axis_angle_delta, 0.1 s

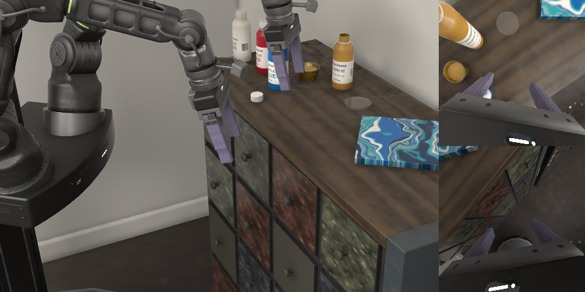R 560 -103 69, 24 10 -96, 11 -99 -8, 89. L 622 250 73, 19 3 -98, -16 -98 -6, 89. Camera 925 -1314 772, -27 83 -49, 96 28 -4

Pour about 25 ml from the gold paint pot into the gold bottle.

right position: 0.7 5.3 -1.1; rotation: 0.33 -0.86 0.38 9.5; gripper: 8.0
left position: 1.8 4.7 0.9; rotation: 0.21 -0.62 -0.76 5.9
